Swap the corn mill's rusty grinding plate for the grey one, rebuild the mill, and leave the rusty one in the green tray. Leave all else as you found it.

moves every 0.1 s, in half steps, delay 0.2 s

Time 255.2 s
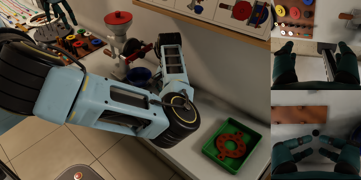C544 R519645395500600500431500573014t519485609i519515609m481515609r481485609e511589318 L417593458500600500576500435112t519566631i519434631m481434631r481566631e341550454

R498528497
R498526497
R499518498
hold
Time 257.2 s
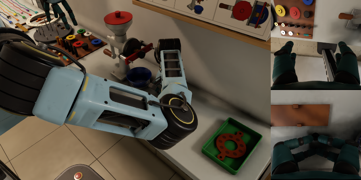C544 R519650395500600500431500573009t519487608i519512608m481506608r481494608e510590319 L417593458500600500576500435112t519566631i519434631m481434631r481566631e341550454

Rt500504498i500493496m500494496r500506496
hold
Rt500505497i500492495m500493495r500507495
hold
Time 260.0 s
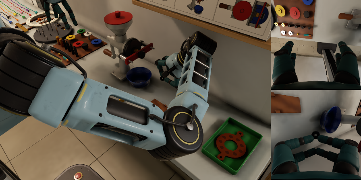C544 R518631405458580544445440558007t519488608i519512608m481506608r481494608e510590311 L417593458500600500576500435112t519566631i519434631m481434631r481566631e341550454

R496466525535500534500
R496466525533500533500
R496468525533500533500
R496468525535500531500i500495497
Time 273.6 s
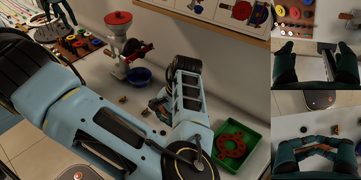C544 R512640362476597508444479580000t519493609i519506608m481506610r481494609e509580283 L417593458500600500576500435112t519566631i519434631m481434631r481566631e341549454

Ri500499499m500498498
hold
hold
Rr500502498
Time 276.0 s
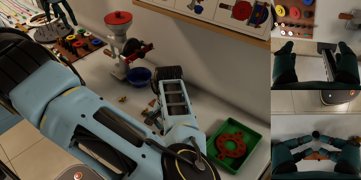C544 R514648356500600500431500572014t519485609i519515609m481515609r481485609e508578281 L417593458500600500576500435112t519566631i519434631m481434631r481566631e341549454

hold
R499502498t500505500i500495500m500495500r500505500
hold
Rt500501500i500498500m500495500r500505500
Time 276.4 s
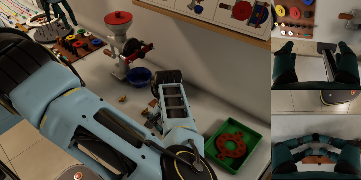C544 R514651356500600500431500572014t519485609i519515609m481515609r481485609e508579281 L417593458500600500576500435112t519566631i519434631m481434631r481566631e341549454

Rt500498500i500501500m500495500r500505500
Rm500495500r500505500
Rm500495500r500505500
Rt500501499i500499499m500499499r500501499
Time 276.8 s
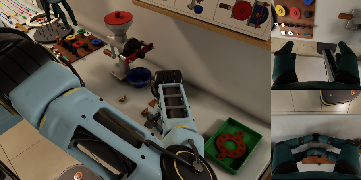C544 R514651356500600500431500572010t519487609i519513609m481509609r481490609e508579281 L417593458500600500576500435112t519566631i519434631m481434631r481566631e341549454

Rt500503499i500496498m500498498r500502498
Rm500498497r500502497
hold
R500500500
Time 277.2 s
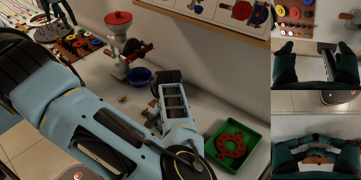C544 R514651356500600500431500572010t519487608i519513608m481507609r481493609e508579281 L417593458500600500576500435112t519566631i519434631m481434631r481566631e341549454

R500500500i500497499m500498499r500502499
R500498500t500502499i500496498m500497498r500503498
hold
R499498498t500503498i500495497m500496497r500504497
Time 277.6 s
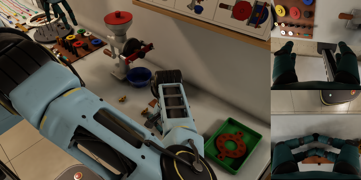C544 R514651356500600500431500572008t519488608i519512608m481506608r481493608e508579281 L417593458500600500576500435112t519566631i519434631m481434631r481566631e341549454

hold
Rt500504498i500494497m500495497r500505497
R499498498i500493496m500494496r500506496
Rt500505497i500492495
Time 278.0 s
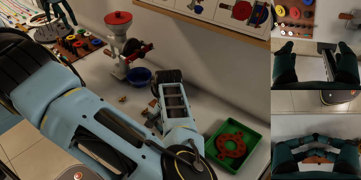C544 R514650356500600500431500572008t519488608i519512608m481506607r481494607e508579281 L417593458500600500576500435112t519566631i519434631m481434631r481566631e341549454

Rm500494496r500506496
hold
hold
hold
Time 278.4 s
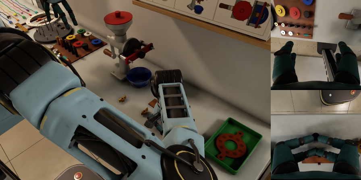C544 R514650356500600500431500572007t519488608i519512608m481505607r481494607e508579281 L417593458500600500576500435112t519566631i519434631m481434631r481566631e341549454

hold
hold
hold
hold
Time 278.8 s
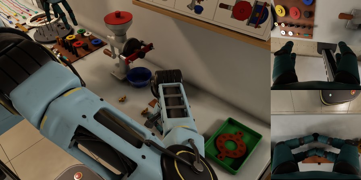C544 R514650356500600500431500572007t519488608i519512608m481505607r481494607e508579281 L417593458500600500576500435112t519566631i519434631m481434631r481566631e341549454

hold
hold
hold
hold
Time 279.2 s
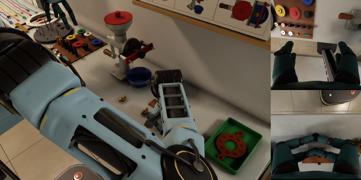C544 R514650356500600500431500572007t519488608i519512608m481505607r481494607e508579281 L417593458500600500576500435112t519566631i519434631m481434631r481566631e341549454

hold
hold
hold
hold
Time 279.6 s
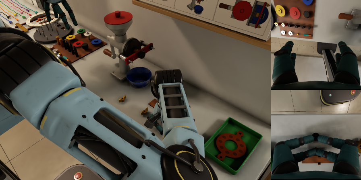C544 R514650356500600500431500572007t519488608i519512608m481505607r481494607e508579281 L417593458500600500576500435112t519566631i519434631m481434631r481566631e341549454

hold
hold
hold
hold
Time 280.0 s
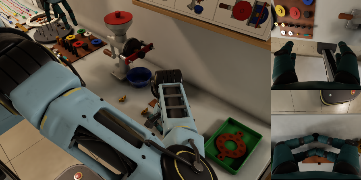C544 R514650356500600500431500572007t519488608i519512608m481505607r481494607e508579281 L417593458500600500576500435112t519566631i519434631m481434631r481566631e341549454

hold
hold
hold
hold
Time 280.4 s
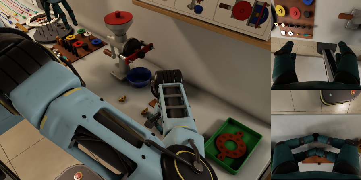C544 R514650356500600500431500572007t519488608i519512608m481505607r481494607e508579281 L417593458500600500576500435112t519566631i519434631m481434631r481566631e341549454

hold
hold
hold
hold
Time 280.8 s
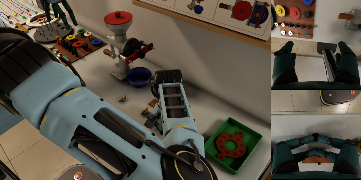C544 R514650356500600500431500572007t519488608i519512608m481505607r481494607e508579281 L417593458500600500576500435112t519566631i519434631m481434631r481566631e341549454

hold
hold
hold
hold
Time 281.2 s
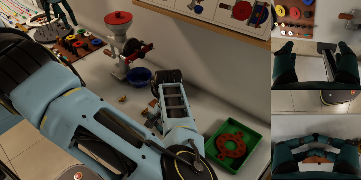C544 R514650356500600500431500572007t519488608i519512608m481505607r481494607e508579281 L417593458500600500576500435112t519566631i519434631m481434631r481566631e341549454

hold
hold
hold
hold
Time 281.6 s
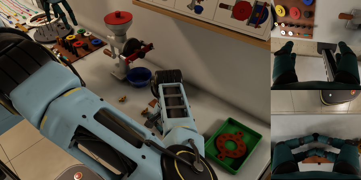C544 R514650356500600500431500572007t519488608i519512608m481505607r481494607e508579281 L417593458500600500576500435112t519566631i519434631m481434631r481566631e341549454

hold
hold
hold
hold
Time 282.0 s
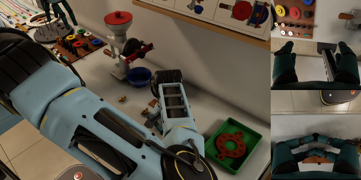C544 R514650356500600500431500572007t519488608i519512608m481505607r481494607e508579281 L417593458500600500576500435112t519566631i519434631m481434631r481566631e341549454

hold
hold
hold
hold
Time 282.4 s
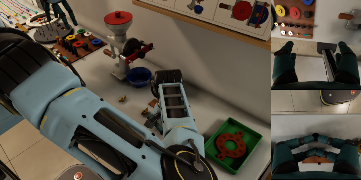C544 R514650356500600500431500572007t519488608i519512608m481505607r481494607e508579281 L417593458500600500576500435112t519566631i519434631m481434631r481566631e341549454

hold
hold
hold
hold
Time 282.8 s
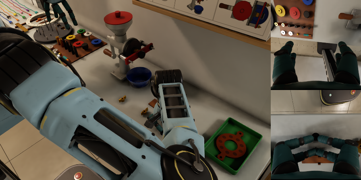C544 R514650356500600500431500572007t519488608i519512608m481505607r481494607e508579281 L417593458500600500576500435112t519566631i519434631m481434631r481566631e341549454

hold
hold
hold
hold
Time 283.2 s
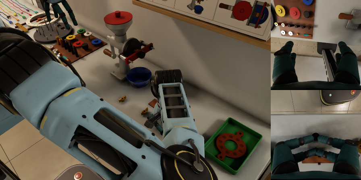C544 R514650356500600500431500572007t519488608i519512608m481505607r481494607e508579281 L417593458500600500576500435112t519566631i519434631m481434631r481566631e341549454

hold
hold
hold
hold
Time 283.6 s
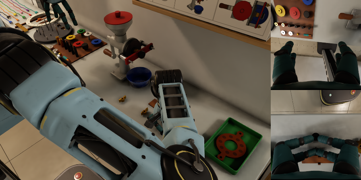C544 R514650356500600500431500572007t519488608i519512608m481505607r481494607e508579281 L417593458500600500576500435112t519566631i519434631m481434631r481566631e341549454

R499492498
R499484498t500504498
R498474504503504508500i500493495m500495497r500505497
R497468510506508515500
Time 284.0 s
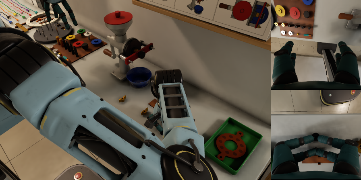C544 R514650356500600500431500572007t519488608i519512608m481505607r481494607e508579281 L417593458500600500576500435112t519566631i519434631m481434631r481566631e341549454

R493464517509514526500t500504498i500494496m500496497r500504497
R490464524509518533500
R488466531511520539500m500496497r500504497
R487468534512520541500
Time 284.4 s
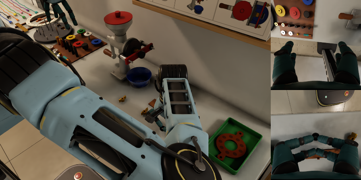C544 R514645357493600503434493575007t519488609i519511608m481506608r481494608e508577281 L417593458500600500576500435112t519566631i519434631m481434631r481566631e341549454

R486470535514520539500t500503498i500495497r500504498
R484472536514520539500
R484472536514520539500
R484472536512520541500
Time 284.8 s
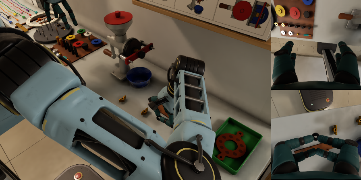C544 R511639363470595512448474581007t519488609i519511608m481506608r481494608e509579283 L417593458500600500576500435112t519566631i519434631m481434631r481566631e341549454

R485472538512520541500
R482474537512520541500
R482474537514522539500
R482474537512522538500
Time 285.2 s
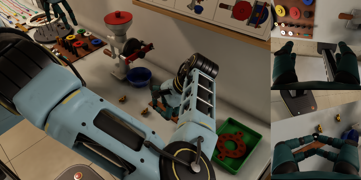C544 R508634370450584523467457584007t519488609i519511608m481506608r481494608e508583286 L417593458500600500576500435112t519566631i519434631m481434631r481566631e341549454

R481474536512522538500
R482474537512520538500
R482476537512520541500
R482474537512520541500t500504497
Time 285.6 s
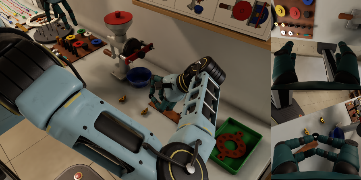C544 R505629378436568536490446583007t519488609i519511608m481506608r481494608e506588289 L417593458500600500576500435112t519566631i519434631m481434631r481566631e341549454

R483474534514522539500
R481474536514522539500
R480476537514520539500t500504498m500496498
R481476538512520541500e472538515
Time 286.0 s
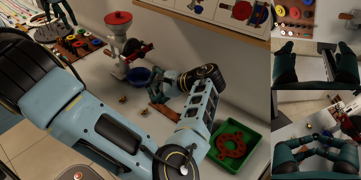C544 R502624385427548549514441579007t519488609i519512608m481506608r481494608e504592291 L417593458500600500576500435112t519566631i519434631m481434631r481566631e341549454

R478478538512520541500e468538513
R476478539514522539500e465538513
R473478541512522538500e463536514
R472480543511520536500
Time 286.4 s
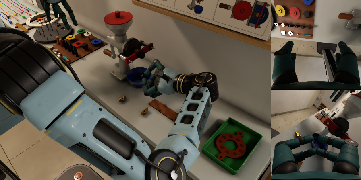C544 R498620392425525561538442572007t519488609i519512608m481506608r481494608e499598293 L417593458500600500576500435112t519566631i519434631m481434631r481566631e341550454

R470486541509516530500
R471492535507512520500
R481496521
R489498508501502504500
